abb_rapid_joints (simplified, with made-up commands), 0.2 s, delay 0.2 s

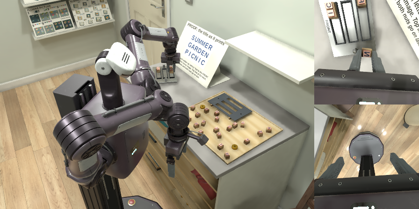R joints 160 21 -114 125 -51 54 -159, 306 -30 229, 0 0 -100, 0 -100 0, 110. L joints 42 142 -91 87 -49 27 -27, -21 754 93, -4 21 -98, 97 23 1, 23. Torso joints 624. Base. Camera 531 -653 1004, -34 71 -62, 92 40 -4
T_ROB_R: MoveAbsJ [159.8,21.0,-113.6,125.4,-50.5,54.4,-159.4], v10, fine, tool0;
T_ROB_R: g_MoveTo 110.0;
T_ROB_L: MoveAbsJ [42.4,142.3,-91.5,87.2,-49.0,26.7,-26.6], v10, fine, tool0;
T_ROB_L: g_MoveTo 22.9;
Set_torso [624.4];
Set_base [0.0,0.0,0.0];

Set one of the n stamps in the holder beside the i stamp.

T_ROB_R: MoveAbsJ [159.8,21.0,-113.7,125.4,-50.5,54.3,-159.5], v10, fine, tool0;
T_ROB_L: MoveAbsJ [46.3,136.0,-103.8,68.1,-47.0,33.7,-27.6], v400, fine, tool0;
T_ROB_L: g_MoveTo 15.1;
Set_base [-0.2,-0.1,0.0];
